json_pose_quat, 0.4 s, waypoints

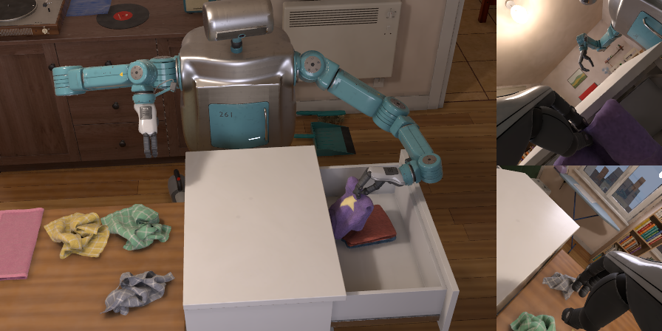R 408 -260 342, 0 0 -100, 100 0 0, 30, tips 15 25 124, 21 69 125, 4 69 125. L 486 347 200, 5 -63 -78, -6 77 -63, 0, tips 16 -38 124, 22 -52 126, 2 -47 125. Base. Camera 1986 -29 1600, -76 2 -65, 5 100 -2
{"right": {"position": [0.408, -0.260, 0.342], "rotation": [0.000, 0.707, 0.708, -0.001], "gripper": 0.030, "thumb": [0.015, 0.025, 0.124], "index": [0.021, 0.069, 0.125], "middle": [0.004, 0.069, 0.125]}, "left": {"position": [0.486, 0.347, 0.200], "rotation": [0.012, -0.036, 0.942, -0.334], "gripper": 0.000, "thumb": [0.016, -0.038, 0.124], "index": [0.022, -0.052, 0.126], "middle": [0.002, -0.047, 0.125]}, "base": [0.000, 0.000, 0.000]}

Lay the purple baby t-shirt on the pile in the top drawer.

{"right": {"gripper": 0.029, "index": [0.021, 0.069, 0.126], "middle": [0.004, 0.069, 0.126]}, "left": {"position": [0.478, 0.413, 0.165], "rotation": [0.006, -0.049, 0.988, -0.148], "thumb": [0.020, -0.073, 0.106], "index": [0.018, -0.024, 0.111], "middle": [0.005, -0.037, 0.118]}}
